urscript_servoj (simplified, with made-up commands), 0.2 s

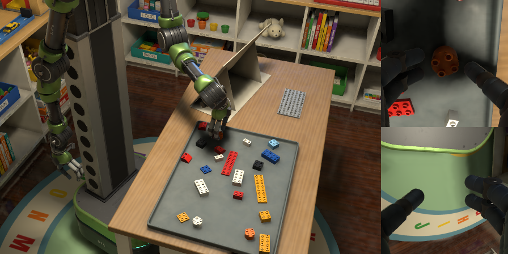R joints -12 -29 30 0 -18 0, -78 -253 542, 38 8 -92, 90 19 39, 45, tips 0 -32 145, 12 30 147, -12 30 147. L joints -29 6 82 -35 -108 -63, 439 88 817, 0 0 -100, -5 100 0, 44, tips 0 31 145, 12 -30 146, -12 -30 146. Torso joints 717. Base. Camera 1084 -1086 1989, -42 63 -65, 83 56 1
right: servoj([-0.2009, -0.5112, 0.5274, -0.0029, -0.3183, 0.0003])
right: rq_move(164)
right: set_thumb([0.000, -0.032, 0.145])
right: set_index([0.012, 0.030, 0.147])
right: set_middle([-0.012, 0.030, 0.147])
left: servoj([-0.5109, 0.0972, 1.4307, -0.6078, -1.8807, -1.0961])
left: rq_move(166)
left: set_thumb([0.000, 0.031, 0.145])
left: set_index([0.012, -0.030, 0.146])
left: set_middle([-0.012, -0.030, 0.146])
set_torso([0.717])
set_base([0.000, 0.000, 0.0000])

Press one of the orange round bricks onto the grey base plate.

right: rq_move(163)
right: set_index([0.012, 0.031, 0.147])
right: set_middle([-0.012, 0.031, 0.147])
left: servoj([-0.5104, 0.0992, 1.4018, -0.6032, -1.8566, -1.0796])
left: rq_move(211)
left: set_thumb([0.000, 0.020, 0.145])
left: set_index([0.012, -0.020, 0.146])
left: set_middle([-0.012, -0.020, 0.146])
